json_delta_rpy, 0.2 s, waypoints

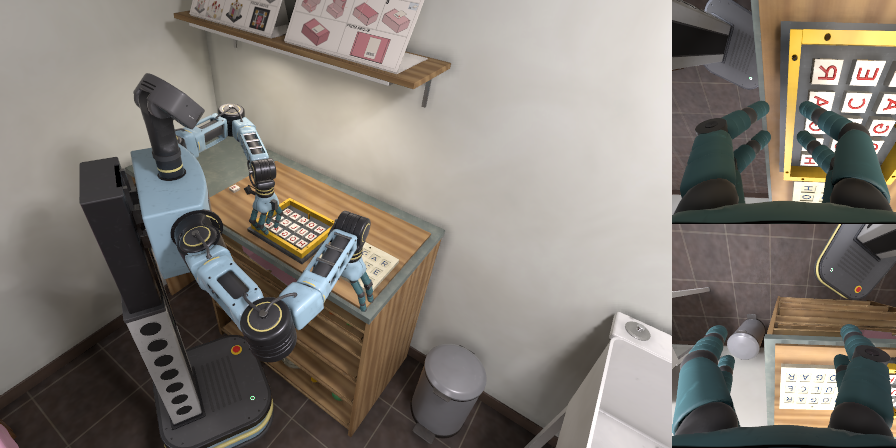R 392 -343 163, 0 0 -100, -50 86 0, 112, tips 19 -66 131, 19 66 131, -19 66 131, -19 -66 131. L 312 81 88, -2 -3 -100, 89 46 -3, 29, tips 18 23 131, 19 -23 131, -19 -23 131, -19 23 131. Base. Camera 26 -937 967, 37 68 -64, 90 -44 5

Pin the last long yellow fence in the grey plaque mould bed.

{"right": {"position": {"x": 0.0, "y": -0.1, "z": 0.0}, "rotation": {"roll": -0.1, "pitch": 0.0, "yaw": 0.0}, "thumb": {"thumb_x": 0.0, "thumb_y": 0.1, "thumb_z": 0.1}, "index": {"index_x": 0.0, "index_y": -0.3, "index_z": 0.1}, "middle": {"middle_x": 0.0, "middle_y": -0.3, "middle_z": 0.1}, "ring": {"ring_x": 0.0, "ring_y": 0.2, "ring_z": 0.1}}, "left": {"position": {"x": -26.5, "y": -29.8, "z": 31.7}, "rotation": {"roll": 0.6, "pitch": -0.4, "yaw": 0.0}, "grip": 0.27, "thumb": {"thumb_x": 0.0, "thumb_y": 0.1, "thumb_z": 0.0}, "index": {"index_x": 0.0, "index_y": -0.2, "index_z": -0.1}, "middle": {"middle_x": 0.0, "middle_y": -0.2, "middle_z": -0.1}, "ring": {"ring_x": 0.0, "ring_y": 0.2, "ring_z": -0.1}}}
